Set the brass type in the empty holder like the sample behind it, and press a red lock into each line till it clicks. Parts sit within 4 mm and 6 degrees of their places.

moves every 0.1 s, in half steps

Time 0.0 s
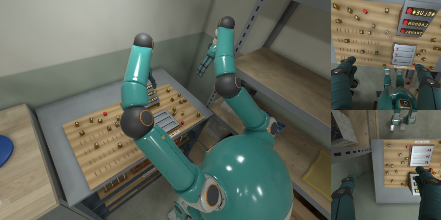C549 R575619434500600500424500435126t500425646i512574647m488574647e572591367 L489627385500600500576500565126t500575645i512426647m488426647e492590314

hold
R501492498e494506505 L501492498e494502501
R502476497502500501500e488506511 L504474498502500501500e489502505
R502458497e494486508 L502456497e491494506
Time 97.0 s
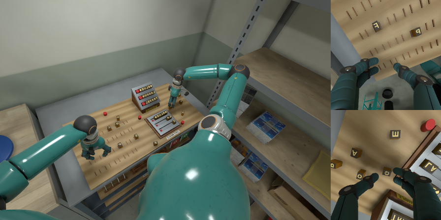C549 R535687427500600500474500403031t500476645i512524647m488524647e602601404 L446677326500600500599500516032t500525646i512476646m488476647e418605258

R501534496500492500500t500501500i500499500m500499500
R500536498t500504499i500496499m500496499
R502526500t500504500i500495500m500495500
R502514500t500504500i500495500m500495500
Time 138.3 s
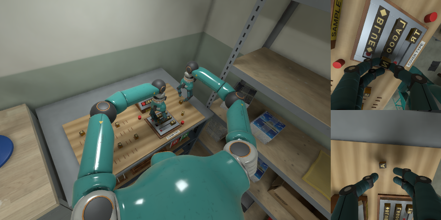C549 R551682440500600499566500425032t500475646i512524647m488524647e603628385 L513684389510599487585485450011t500514645i512482647m488491644e457620341

R498530510502552500500
R502514502500528500500
R500504500
R498500500
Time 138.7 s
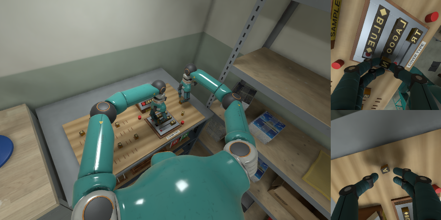C549 R551686441500600499546499411032t500475646i512524647m488524647e601630385 L513684389510599488585486450011t500514645i512482647m488491644e457620341

R498500500502500500500
R500500500
R502500500500500500500 Li500511496
R500500500
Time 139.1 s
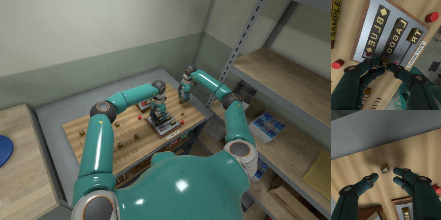C549 R551686441500600500546500411032t500475646i512524647m488524647e601630385 L513684389510599488585486450011t500514645i512482647m488491644e457620341

R498502500t500505499i500496500m500494499
R498518500t500511499i500489500 L504508503
R498534502t500508500m500494500 L507516504
R498534502i500495500m500495500 L507520504
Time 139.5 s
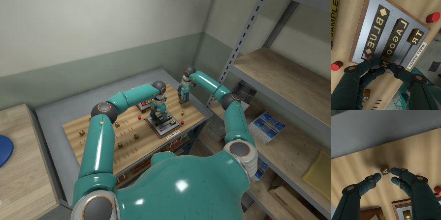C549 R551690441500600500546500411018t500482645i512516647m488519646e601632385 L514686389510599488585485450011t500515645i512482647m488491644e458621342

R500524500t500503500i500497500m500495500 L504516503
R500514500t500501500m500499500 L500512502
Rt500505498i500494498m500498499 L497508504
Rt500507497i500492497m500497498 L501508504505500503500
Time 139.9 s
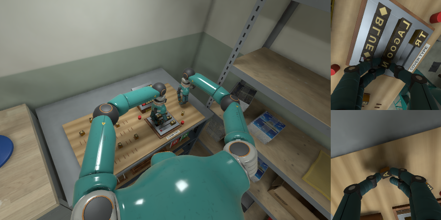C549 R551693441500600500546500411016t500483646i512516647m488516647e600633385 L514689389510599488585485450011t500515645i512482646m488491644e459623342

Rt500505498i500494498m500499499 L506510501511500508500
Rt500504499i500495498 L508510500514500511500
Rt500503499 L508508500514500511500t500495498i500507498
L506506501511500508500t500498499i500502499
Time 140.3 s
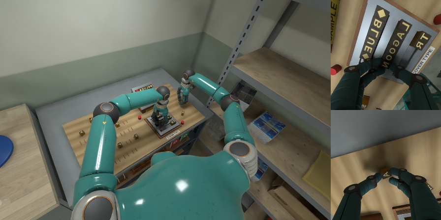C549 R551693441500600500546500411015t500483646i512516647m488514645e600633385 L516690390502600497586497449012t500515645i512483646m488491644e460621342

R500498500 L504504501t500501500i500499500m500499500
R500488500 L502502500502502500500t500502500i500498500m500498500
R500476500 L500500500t500504500i500497500m500496500
R497460495 L500492500500500500500t500505500i500496500m500495500
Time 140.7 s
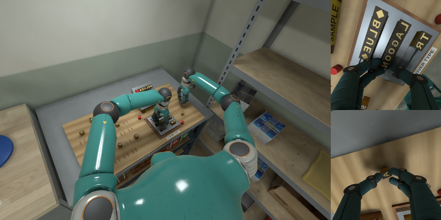C549 R551691441500600500546500411015t500483646i512516647m488514645e601632385 L516690389500600500586500449015t500517645i512481646m488489644e460620342

R491452482 L500480500i500496500
R481454455502502502500 L500466500t500506500i500494500m500491501
R470462428504504503500t500505498i500494498 L495460495i500498500m500491502
R464478415504506503500t500506498i500493498m500499500 L476466479m500492502
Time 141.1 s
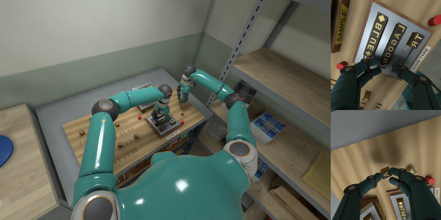C549 R547681432499600502545502410015t500483645i512516647m488514645e606628384 L515684389500600500586500449028t500523645i512476646m488481645e459616342

R463492411505508505500i500492498 L452478464
R462500408505508505500t500507497m500498499 L438486455m500497501
R462500408505508505500t500507497i500490497m500498499 L437488450e422478472
R461500410505510507500t500508497m500498499 L437490448
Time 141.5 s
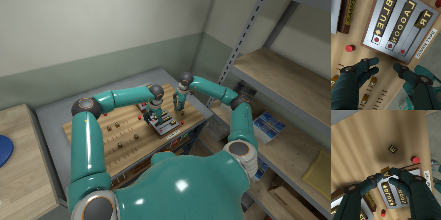C549 R539680412496600507539508408014t500484645i512517647m488513645e612629382 L503680380500600501586500449031t500525645i512476646m488477647e443612337

R463502411503510507500t500507498i500489496 L435490448
R463502411503508507500e494504501 L435490450
R463504413505508507500e487504503 L438490453
R472508435503508505500 L451492461
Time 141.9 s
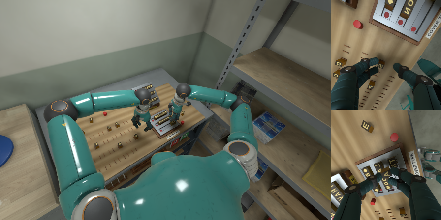C549 R531680392491599511532514406013t500484645i512517647m488512644e611630382 L489678369500600501586500449031t500525645i512476646m488476647e427608328

R485514462502506502500 L465496472
R493516484 L482498486
R499514496
R500508500
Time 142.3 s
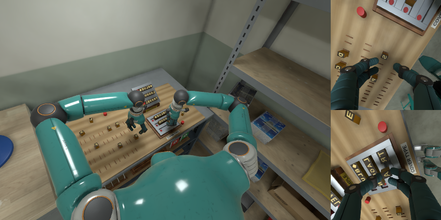C549 R529684387490599513529515405013t500484645i512517647m488512644e609633382 L484677365500600500586500449031t500525645i512476646m488476647e422608324

hold
hold
R508510502500498500500
R514518503
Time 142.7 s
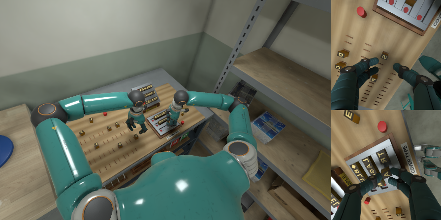C549 R529685387490599512530515406013t500484645i512517647m488512644e610633382 L484677365500600500586500449031t500525645i512476646m488476647e423608324

R510518502500498500500
R502516498
R503514496
R503510496
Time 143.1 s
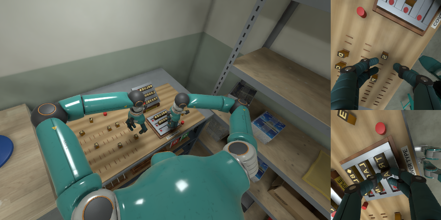C549 R531689387490599512531515406013t500484645i512517647m488512644e612635381 L484677365500600500586500449031t500525645i512476646m488476647e423608324

R504508503495500495500
R503508507489500492500
R500506508486500489500
R500506508486500489500t500505498i500491497 L496500499500498500500
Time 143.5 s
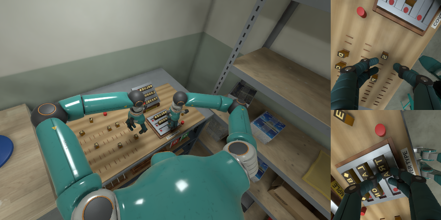C549 R531690388495600506531507405013t500484645i512517647m488512644e609636382 L484677365500600500586500449031t500525645i512476646m488476647e423608324

R501504506489500492500t500502499i500497499 L480500500500488500500
R502502502493500494500t500499500i500501500m500501500 L457502501500478500500
Rt500498500i500502500m500502500 L426506501500470500500
R500500500t500497500i500503500m500504500 L404508501500462500500
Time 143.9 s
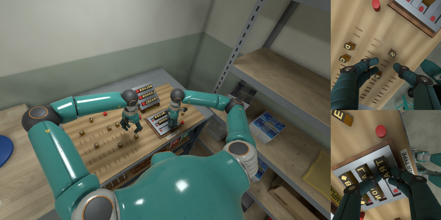C549 R531691388500600500532500405015t500483645i512518647m488512644e606636383 L475678365500600500593500462031t500525645i512476646m488476647e417608319

R498490500t500496500i500504500m500505500 L396506499500458500500
R498478500t500496500i500504500m500505501 L396506499500458500500e456494444
R498466500t500494500i500505499m500507501 L396508501500460500500
R502462502i500503499m500507502 L396506501500460502500
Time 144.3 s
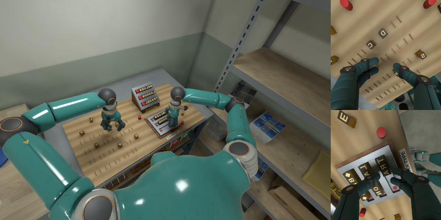C549 R531686388500600500531500405025t500478645i512522647m488518645e606633383 L452679365501600500600499493031t500525645i512476646m488476647e407608307

R514472513 L394508499500458502500
R525486526500496500500 L396506501500458500500
R530496531500478500500 L396508501500460500500
R530498533500454500500m500501500 L398508502500460502500
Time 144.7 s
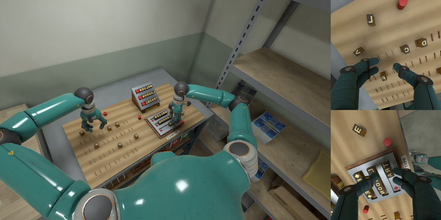C549 R536682393500600500538500408032t500475645i512524647m488523646e610631382 L429681365501600500597499525031t500525645i512476646m488476647e401609297

R532498533500432500500 L402514500500458502500
R532500533500416500500 L412518500500460500500
R532500533500408498500 L439518500500468500500e496502491
R530500533500408498500 L469516500500478502500
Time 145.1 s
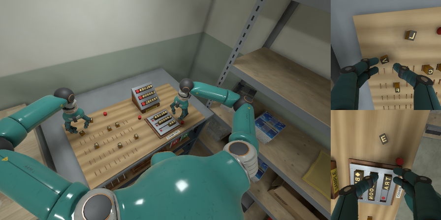C549 R542682400500600500584500445032t500475645i512524647m488524646e615629380 L410684365501600500585499552031t500525645i512476646m488476647e399611293

R530500533500408500500 L490510500502488502500
R532502533500408500500 L500504502
R532502531500408500500 L502498500500500500500
R532504531500408498500
